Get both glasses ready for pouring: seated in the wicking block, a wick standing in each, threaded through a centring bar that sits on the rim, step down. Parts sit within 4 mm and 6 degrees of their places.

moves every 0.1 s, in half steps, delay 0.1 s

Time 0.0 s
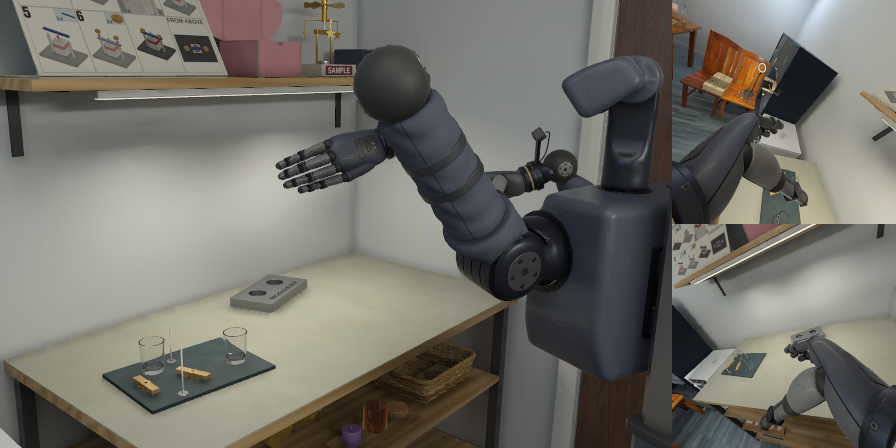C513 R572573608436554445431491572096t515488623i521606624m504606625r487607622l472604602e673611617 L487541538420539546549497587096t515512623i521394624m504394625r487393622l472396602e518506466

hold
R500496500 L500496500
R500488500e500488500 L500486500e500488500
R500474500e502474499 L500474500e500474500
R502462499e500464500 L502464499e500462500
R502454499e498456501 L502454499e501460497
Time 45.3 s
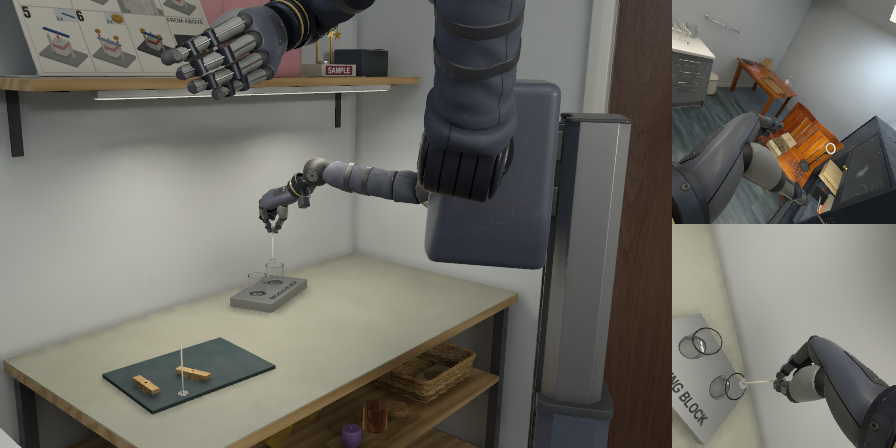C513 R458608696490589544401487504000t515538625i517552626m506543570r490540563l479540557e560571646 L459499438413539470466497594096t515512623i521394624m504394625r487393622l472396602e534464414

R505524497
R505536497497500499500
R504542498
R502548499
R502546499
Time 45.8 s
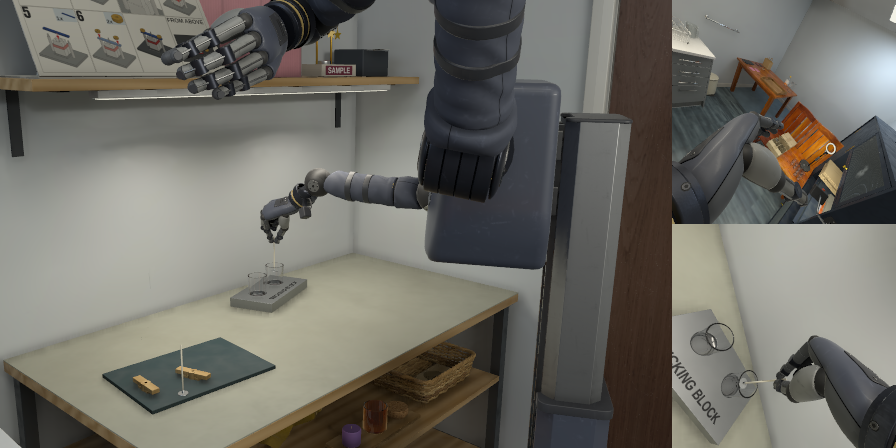C513 R459616695490590542401487504000t515538625i517552626m506543570r490540563l479540557e560573644 L459499438413539470466497594096t515512623i521394624m504394625r487393622l472396602e534464414

R502538499
R500528500
R500520500
R500514500
hold
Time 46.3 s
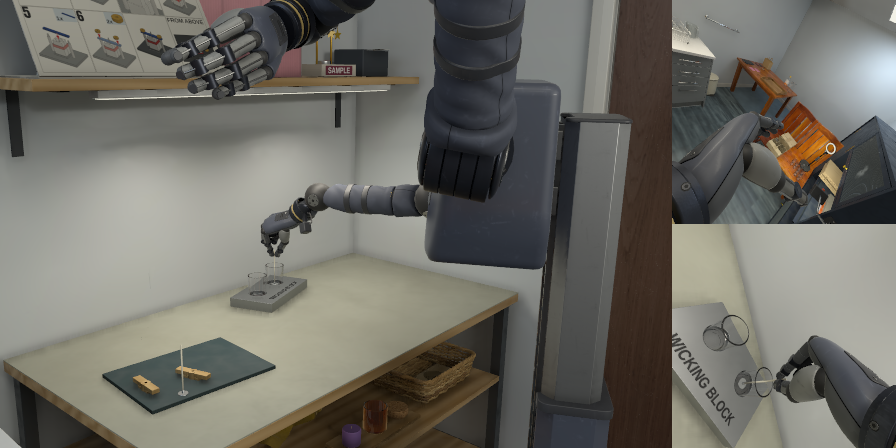C513 R459625695490590542401487504000t515538625i517552626m506543570r490540563l479540557e559576642 L459499438413539470466497594096t515512623i521394624m504394625r487393622l472396602e534464414

hold
hold
Rt500504499i500497499
Rt500501500i500499500
Rt500499500i500501500
Rt500498500i500502500
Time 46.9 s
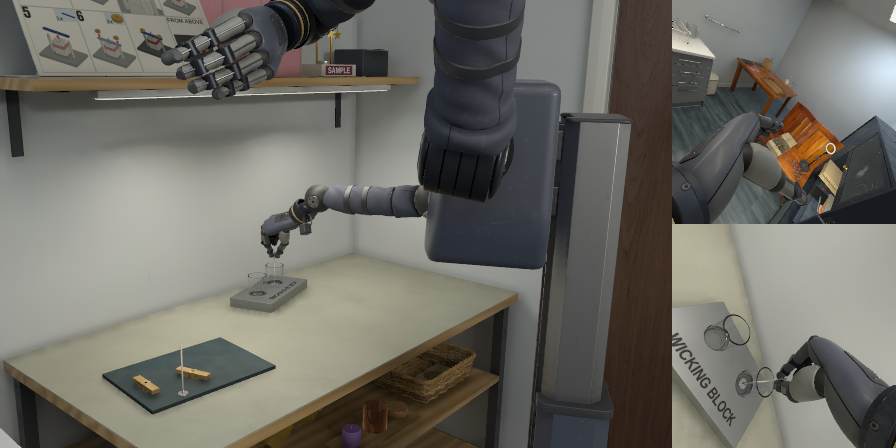C513 R459625695490590542401487504000t515538625i516553626m506543570r490540563l479540557e559576642 L459499438413539470466497594096t515512623i521394624m504394625r487393622l472396602e534464414

Rt501496500i500504500
Rt500496499i499506500
Rt501489499i498519500m500500502r500500502l500500501
Rt500492499m500500503l500500502
Rt500495500i499513499r500500502
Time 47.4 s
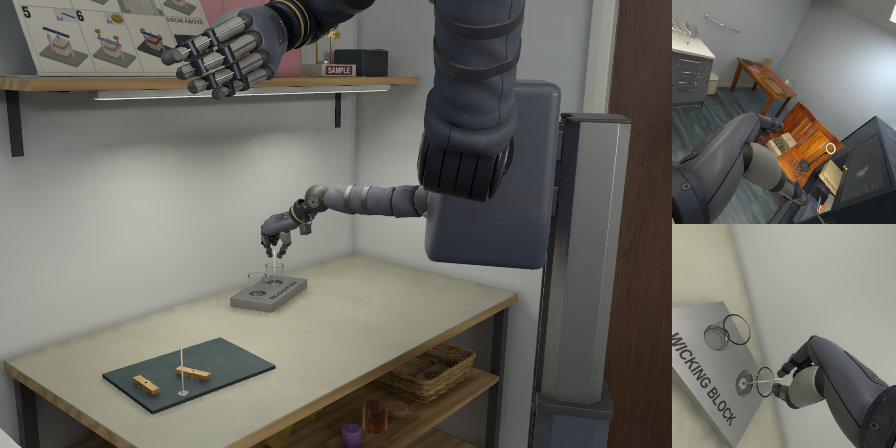C513 R459625695490590542401487504008t515529624i516561627m506543571r490540564l478539557e559576642 L459499438413539470466497594096t515512623i521394624m504394625r487393622l472396602e534464414

Ri500502499m500500502r500500502
R500498500l501500501
R500482500t500501500
R499462498
R497442486500498500500
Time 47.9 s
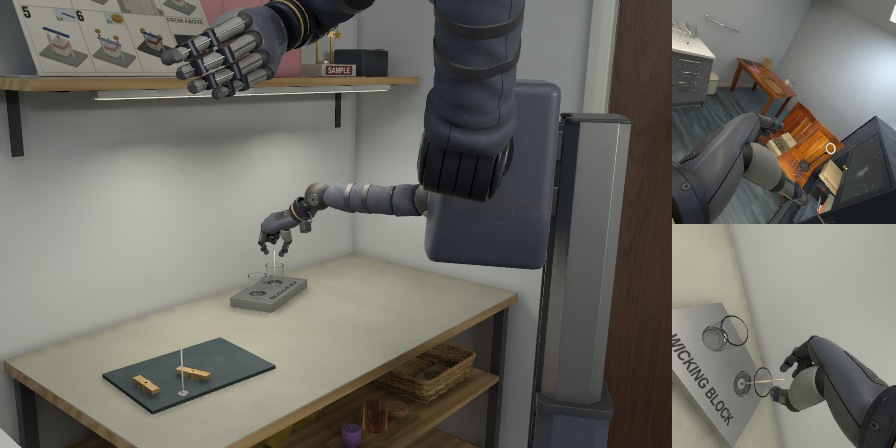C513 R459622695490590542401487504013t515527624i515567625m506543574r490540566l479539559e559576642 L459499438413539470466497594096t515512623i521394624m504394625r487393622l472396602e534464414

R496432466500496500500
R489444436500490500500
R483468407500486500500
R482486397500484500500
R481492395500482500500
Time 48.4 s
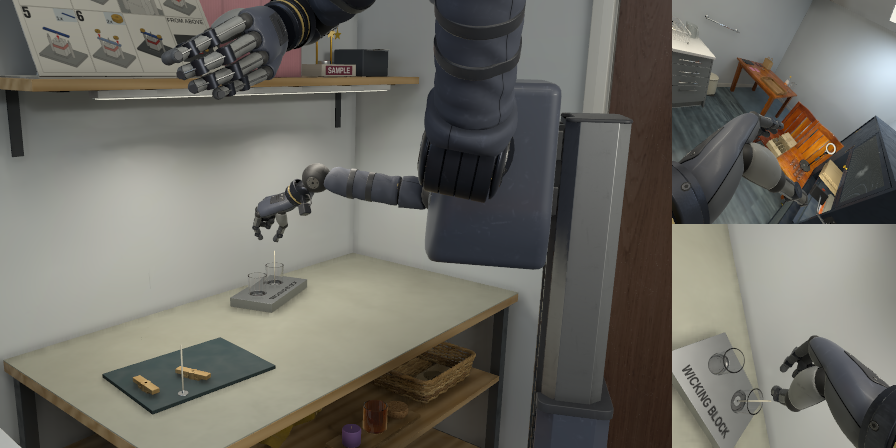C513 R456610679487590542401487496013t515527624i515567625m506543574r490540566l479539559e563574644 L459499438413538470466497594096t515512623i521394624m504394625r487393622l472396602e534464414

R480498393499480498500
R480500393497478499500
R481500395498476501500
R481502395500476500500
R481502395500476500500
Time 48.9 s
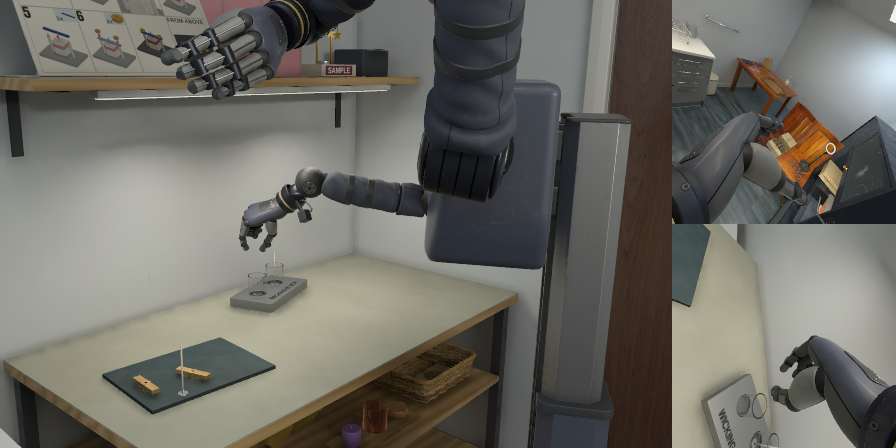C513 R451609650479590538404487477013t515527624i515567625m506543574r490540566l479539559e563578641 L459499438413539470466497594096t515512623i521394624m504394625r487393622l472396602e534464414

R481500395498474501500
R481502395497474499500
R481502395497474499500
R481502395498474501500e470522473
R481504395500474500500
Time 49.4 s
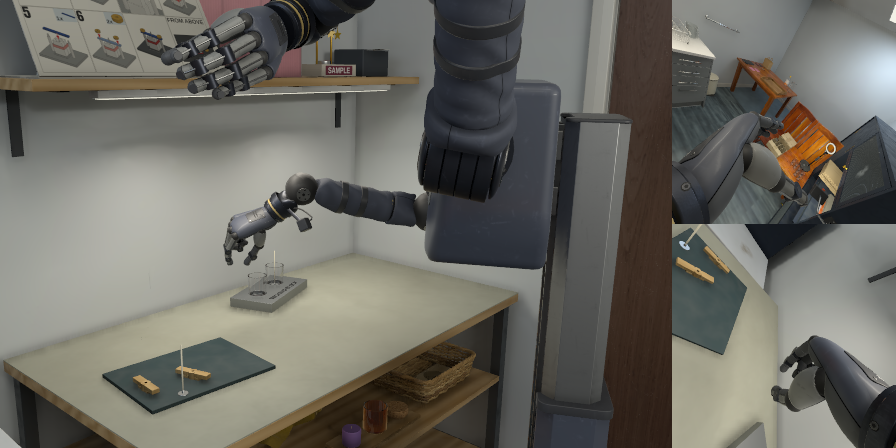C513 R445610621471590531412487455013t515527624i515567625m506543574r490540566l479539559e557582637 L459499438413539470466497594096t515512623i521394624m504394625r487393622l472396602e534464414

R481504395500474500500
R481504395498474501500
R481504395498474501500
R481504395498474501500
R481504395500476500500
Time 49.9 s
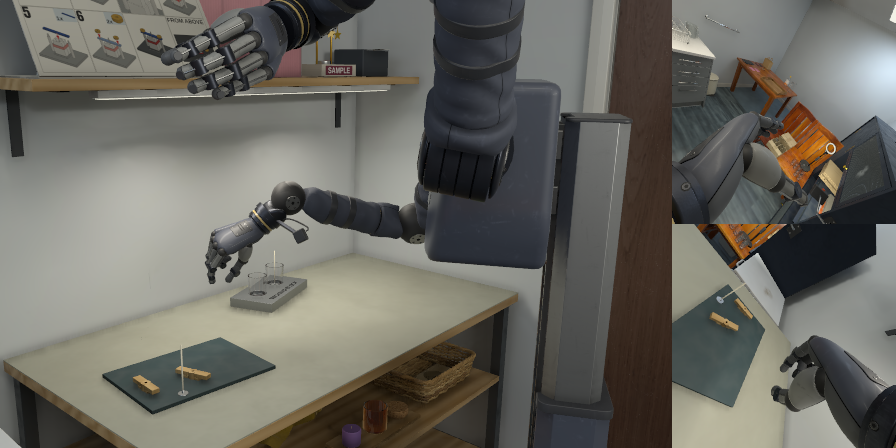C513 R440611592464590523426487435013t515527624i515567625m506543574r490540566l479539559e547587628 L459499438413539470466497594096t515512623i521394624m504394625r487393622l472396602e534464414

R481506395499478498500
R481506395498478501500
R481506395498478501500
R481508395498480501500
R480512397500484500500
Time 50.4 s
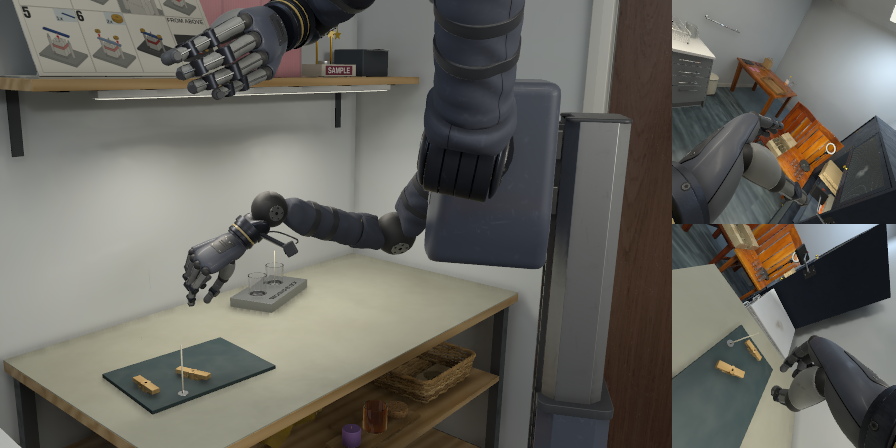C513 R435612563460590515441487420013t515527624i515567625m506543574r490540566l479539559e534591617 L459499438413539470466497594096t515512623i521394624m504394625r487393622l472396602e534464414

R482518405500486500500
R486524417498488501500
R491528444
R495528469
R499518489500500500500
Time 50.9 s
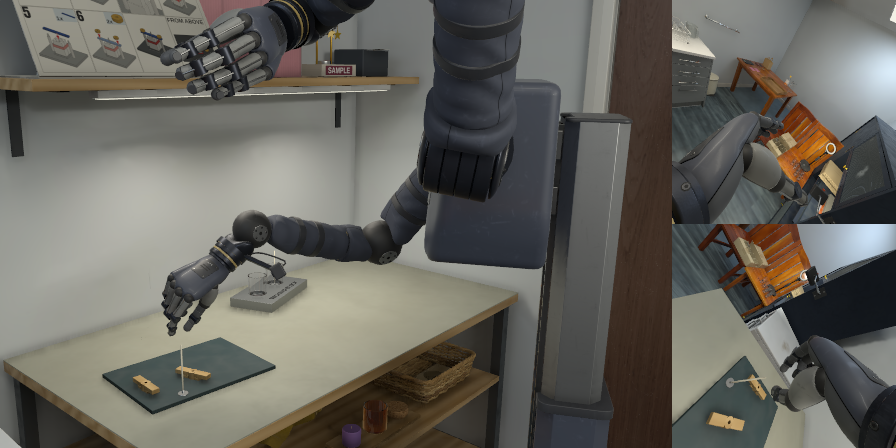C513 R431619542458590510449486415013t515527624i515567625m506543574r490540566l479539559e525592603 L459499438413539470466497594096t515512623i521394624m504394625r487393622l472396602e534464414

hold
R501500502
hold
R500502500t500503500i500496500
R501508502i500497499m500500499r500500499
R503516501i500497500m500500501r499500500
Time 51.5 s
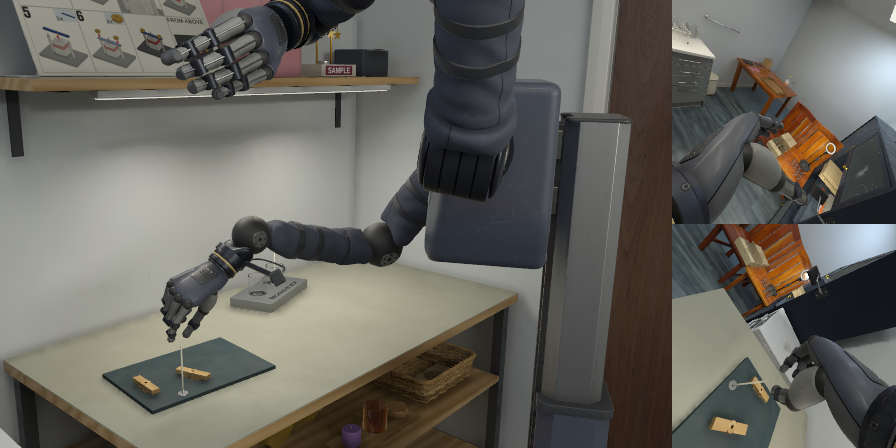C513 R431620541458590510449486415011t515529624i515565625m506543574r490540566l479539559e525593602 L459499438413539470466497594096t515512623i521394624m504394625r487393622l472396602e534464414

R503524501t500502499i500498499m500500499r500500499
R503530501t499500500i500499500m500500501r500500501
R502526499t500502500i500499500m500500499r500500499
R502520499t500502500m500500498r500500498l500500499
Rt500499500i499500500m500500501r500500501l500500501
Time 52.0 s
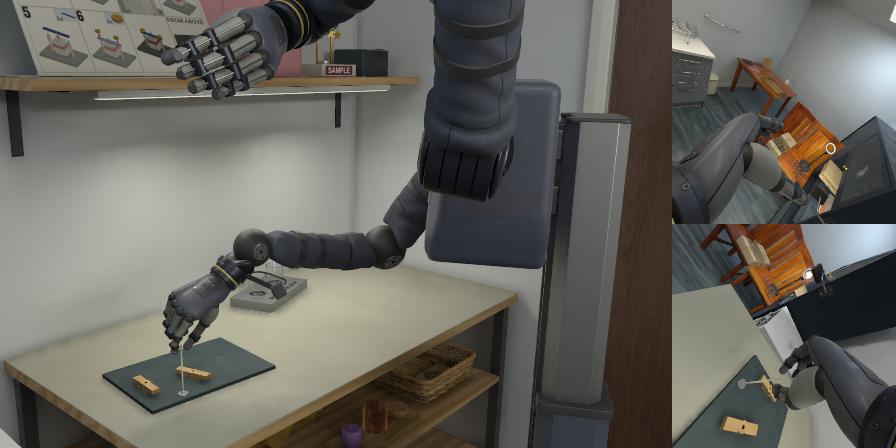C513 R431627541458590510449486415007t515531624i516563625m506543574r490540566l479539559e527594601 L459499438413539470466497594096t515512623i521394624m504394625r487393622l472396602e534464414

R500502500m500500501r500500501
Rt500498500
hold
Rt500504500i500497500
Ri500496500
Rt500504500
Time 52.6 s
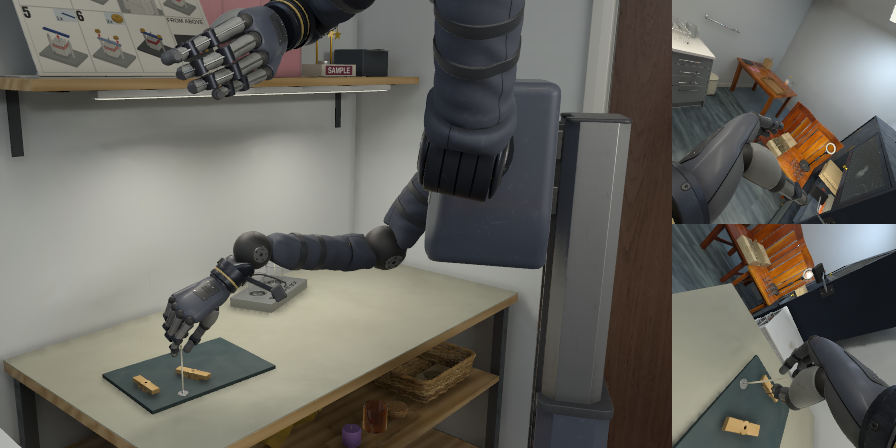C513 R431628541458590510449486415006t515532624i515562625m507543574r490540566l479539560e527595601 L459499438413539470466497594096t515512623i521394624m504394625r487393622l472396602e534464414

Rt500504500i500496500
Ri500496500
Rt500504500i501496500
Rt500504500i501496500
Rt500504500i501496500
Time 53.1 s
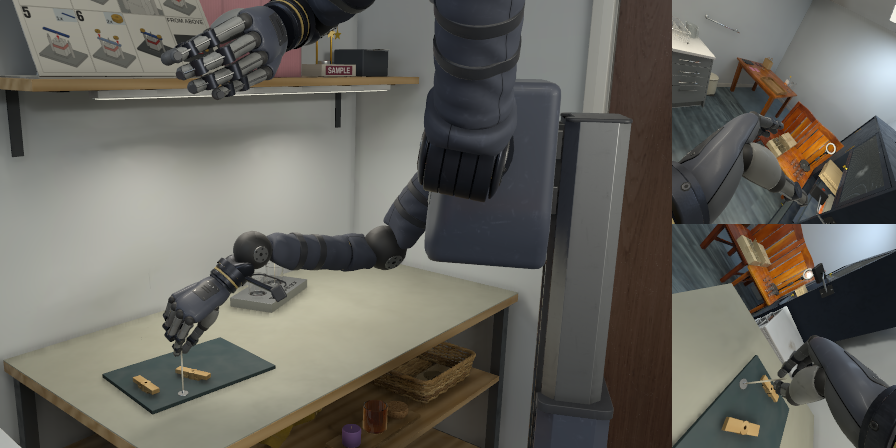C513 R431628541458590510449486415000t515537624i516556625m507543574r490540566l479539560e527595601 L459499438413539470466497594096t515512623i521394624m504394625r487393622l472396602e534464414

Rt500504500i500496500
Rt500501499i500499499
Rt500502499i500498499m500500499r500500498l500500498
Rt500504499i500497499m500500498
Ri500496499m500500497r500500497l500500498
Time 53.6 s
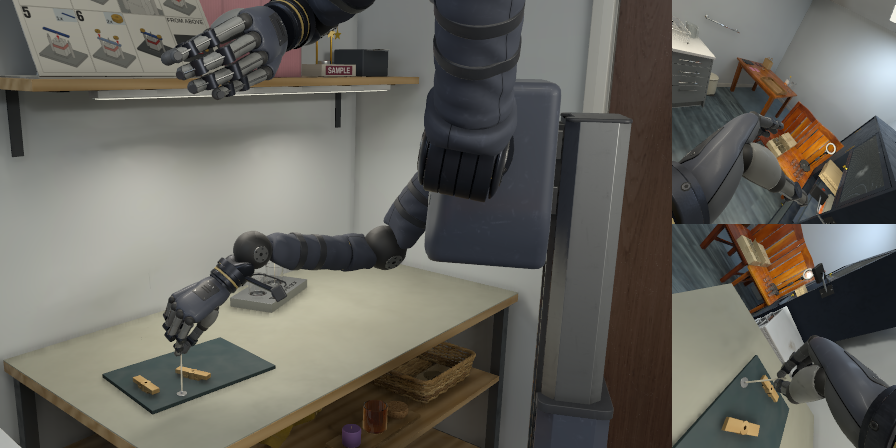C513 R431627541458590510449486415000t515539624i516554625m507543574r490540565l479539559e527595601 L459499438413539470466497594096t515512623i521394624m504394625r487393622l472396602e534464414

Rr500501498l500500498
hold
R500498500
R501482502
R500462504e494496501
R502440517500504500500
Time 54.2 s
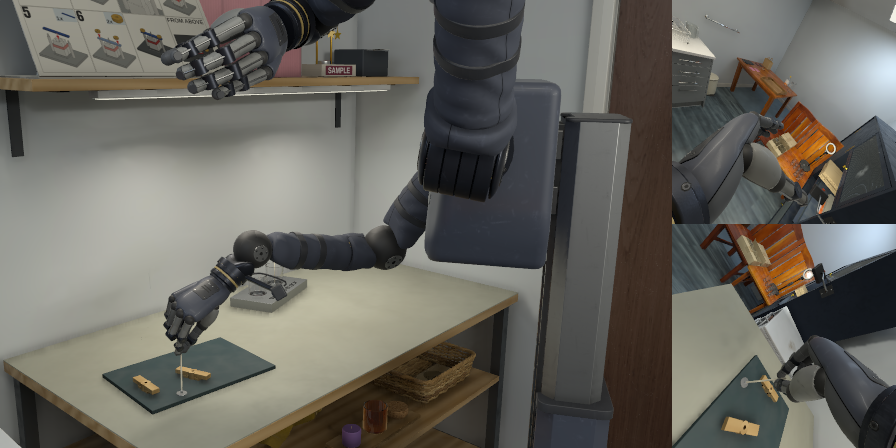C513 R431626541458590510449486415000t515539625i516554626m507543571r490541563l478539557e527594601 L459499438413539470466497594096t515512623i521394624m504394625r487393622l472396602e534464414

R504426534499510498500
R509432561500514500500
R512448584500516500500
R514466601502518499500
R514480605499520498500
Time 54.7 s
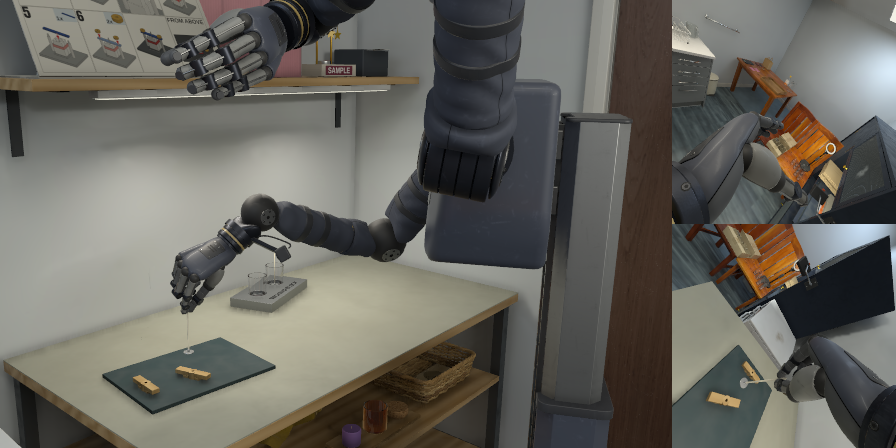C513 R433610554459590514441486420000t515539625i516554626m507543571r490541563l478539557e528592609 L459499438413539470466497594096t515512623i521394624m504394625r487393622l472396602e534464414

R516488604500522500500
R516490604502524499500
R514490605502524499500
R513492606500524500500
R514492605500524500500
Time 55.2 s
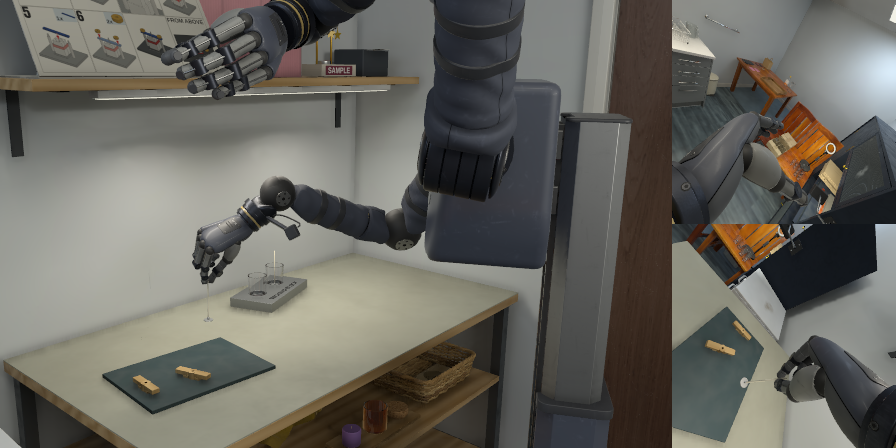C513 R437606583464591522426487434000t515539625i516554626m507543571r490541563l478539557e539589622 L459499438413539470466497594096t515512623i521394624m504394625r487393622l472396602e534464414

R514494605502526499500
R514494605502526499500e534490525
R514494605500526500500
R513494604500526500500
R514494605502524499500
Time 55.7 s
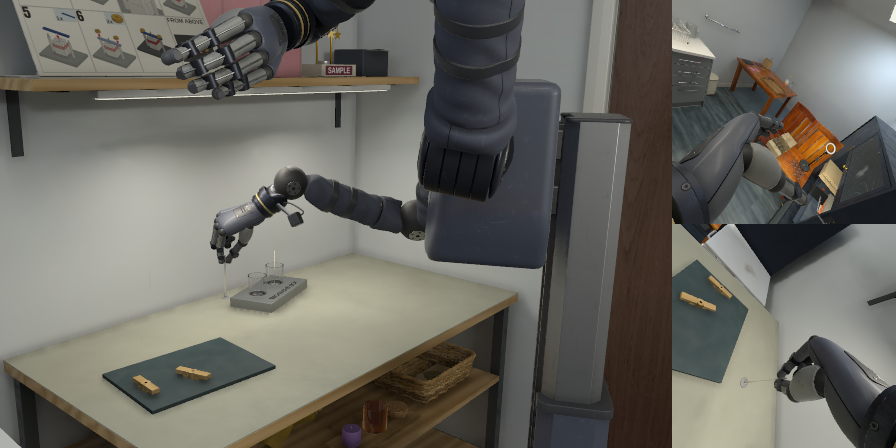C513 R441604612470591530412486454000t515539625i516554626m507543571r490541563l478539557e549586631 L459499438413539470466497594096t515512623i521394624m504394625r487393622l472396602e534464414

R514496605502524499500
R514496605500524500500
R515498607500522500500
R515496607503520501500
R514498605503520501500
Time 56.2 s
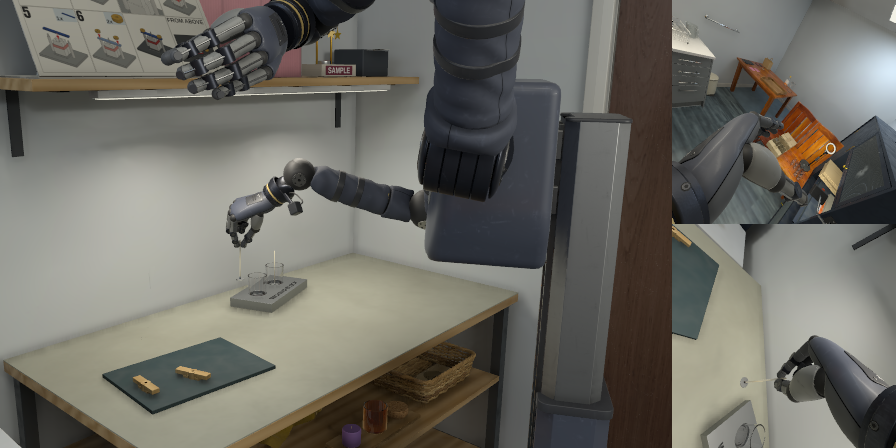C513 R445603641478591536404487474000t515539625i516554626m507543571r490541563l478539557e555580638 L459499438413539470466497594096t515512623i521394624m504394625r487393622l472396602e534464414

R513502604500518500500
R512510597500514500500
R511516587500510500500
R507524557500506500500
R505526531
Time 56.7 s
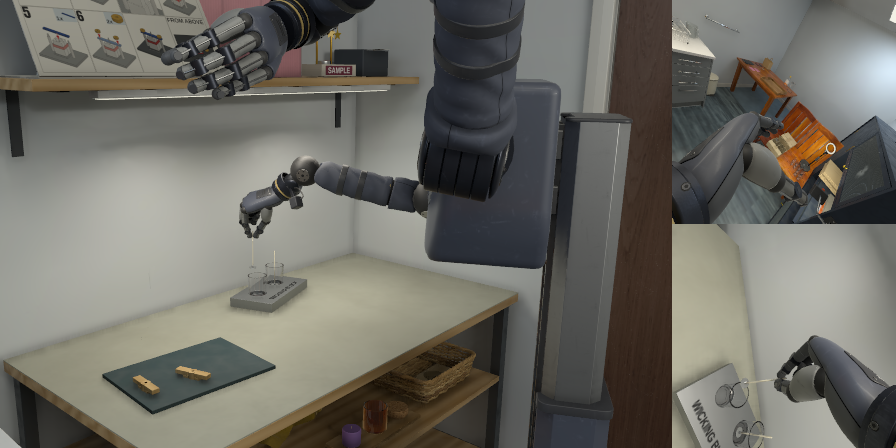C513 R449605668483591539402487488000t515539625i516554626m507543571r490541563l478539557e558576642 L459499438413539470466497594096t515512623i521394624m504394625r487393622l472396602e534464414

R504518512502502499500
hold
R499500498
hold
hold
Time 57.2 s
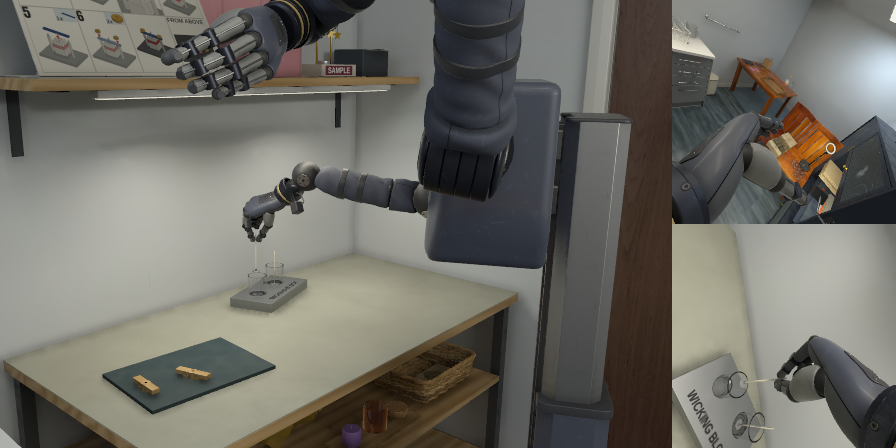C513 R449608672484590540401487490000t515539625i516554626m507543571r490541563l478539557e558576642 L459499438413539470466497594096t515512623i521394624m504394625r487393622l472396602e534464414

hold
R502510499
R504522498
R504536498
R503544501499500498500
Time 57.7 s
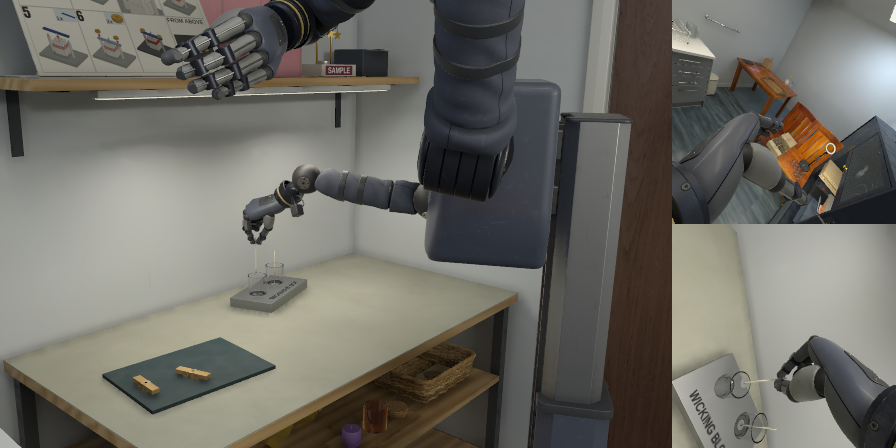C513 R450610672484590540401487490000t515539625i516554626m507543571r490541563l478539557e558577641 L459499438413539470466497594096t515512623i521394624m504394625r487393622l472396602e534464414

R500546500
R500544500
R500536500
R500528500
R502520499
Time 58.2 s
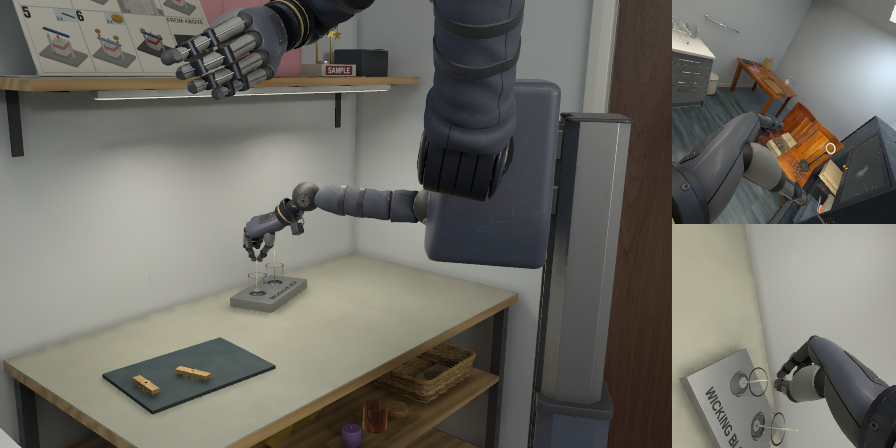C513 R450622672485591539401488490000t515539625i516554626m507543571r490541563l478539557e558580639 L459499438413539470466497594096t515512623i521394624m504394625r487393622l472396602e534464414

R502514499
hold
R500502500
hold
Rt502504499m500500499
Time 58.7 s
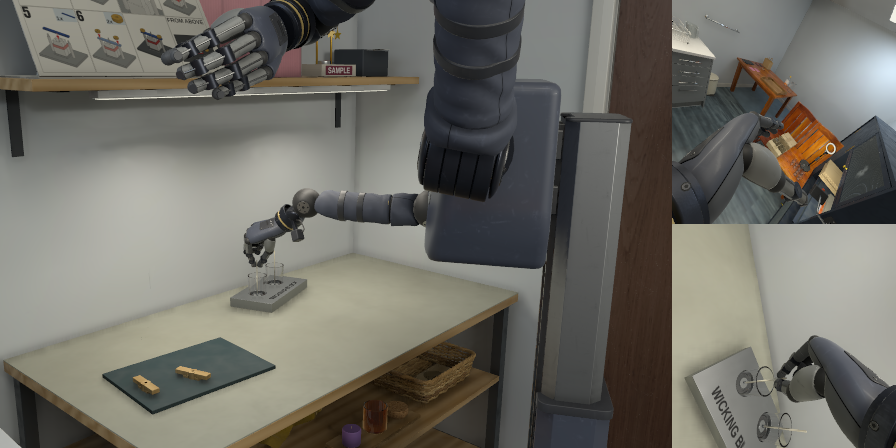C513 R450625672485591539401488490000t515540625i516554626m507543571r490541563l478539557e558581638 L459499438413539470466497594096t515512623i521394624m504394625r487393622l472396602e534464414

Rt501503499i500498499
Rt500501500i500499500m499500500
Rt500499500i500501500m500500501
Rt500497500i500502500
Rt500496500i500503500
Rt500495500i499504500
Rt500489500i499511500m500500501r500500502l500500501
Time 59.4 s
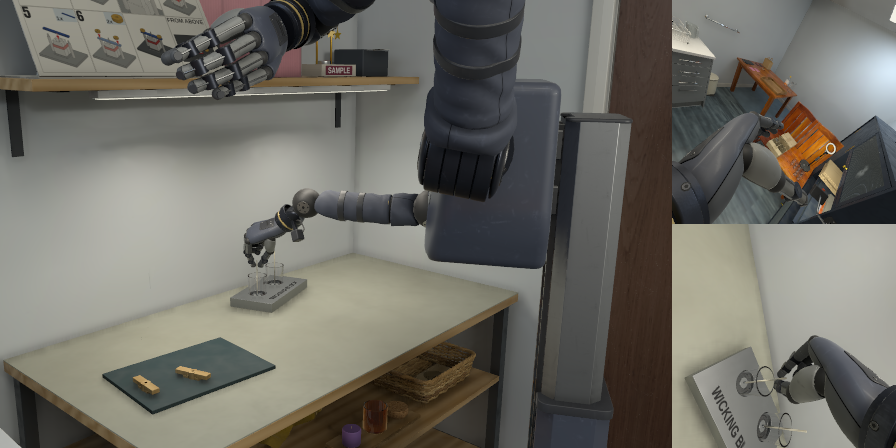C513 R450625672485591539401488490000t515537625i516556626m507543571r490541563l478539557e558581638 L459499438413539470466497594096t515512623i521394624m504394625r487393622l472396602e534464414

Rt500490500i499511500m500500502l500500502
Rr500500502
Rm500500502r500500502
Rl501500501
hold
hold
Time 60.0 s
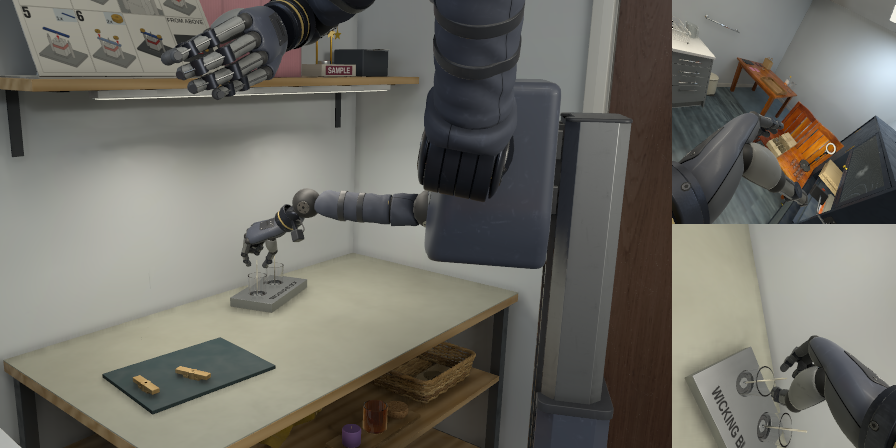C513 R450625672485591539401488490015t514526625i515568626m507543574r490541566l479539559e558581638 L459499438413539470466497594096t515512623i521394624m504394625r487393622l472396602e534464414

hold
R500496500r500499500
R500482500
R499462498
R497442486500498500500
R493432470502494499500
R485450438502488499500
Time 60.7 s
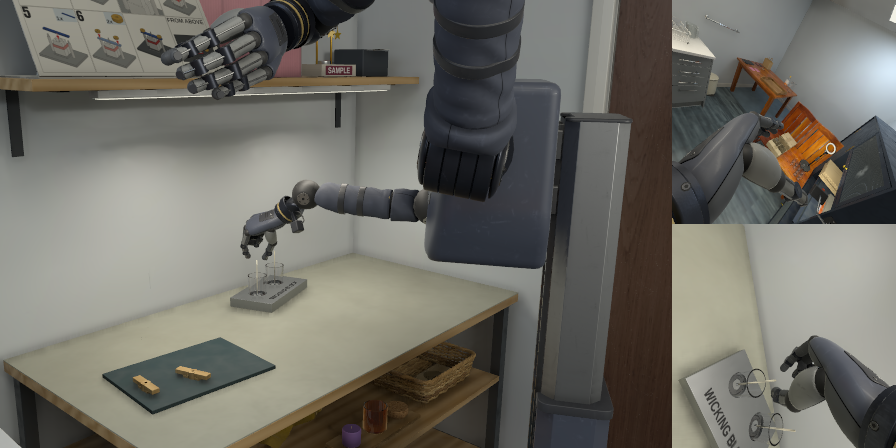C513 R450618671485591539401488489015t514526625i515568626m507543574r490540566l479539559e558579640 L459499438413539470466497594096t515512623i521394624m504394625r487393622l472396602e534464414

R480478409500482500500
R478500397499478498500
R477508395501474497500
R477512395502472499500
R478514397500470500500e479522477
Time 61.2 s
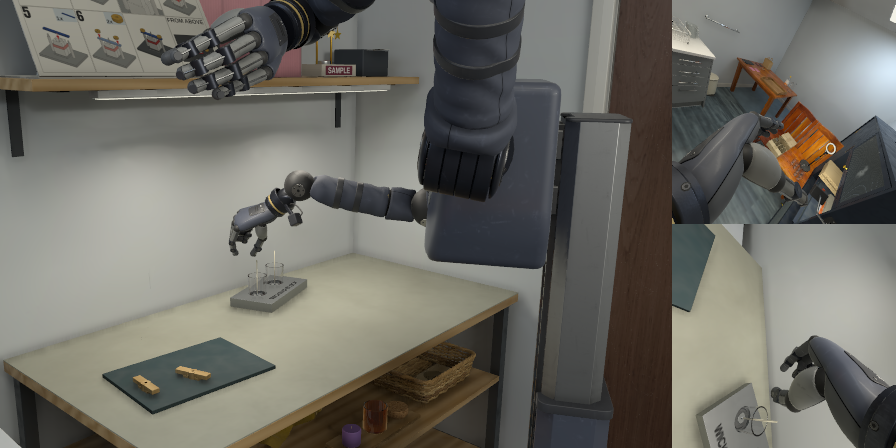C513 R444612648479590537404489472015t514526625i515568626m507543574r490540566l479539559e556580638 L459499438413539470466497594096t515512623i521394624m504394625r487393622l472396602e534464414

R478514397500470500500
R478514397502468499500
R478514397501466497500
R478516397501466497500
R478518398500468500500
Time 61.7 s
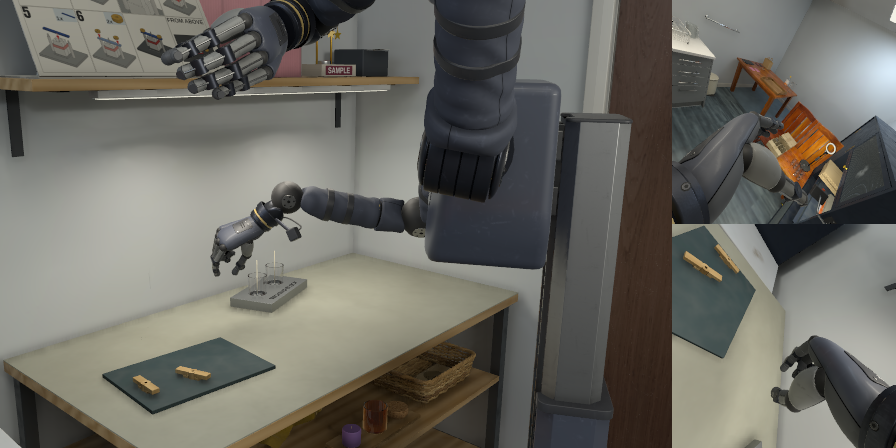C513 R438616619470590531416491446015t514526625i515568626m507543574r490540566l479539559e549585632 L459499438413539470466497594096t515512623i521394624m504394625r487393622l472396602e534464414

R478518398500468500500
R478518398501468497500
R477518399501468497500
R478520397500470500500
R478522398500472500500
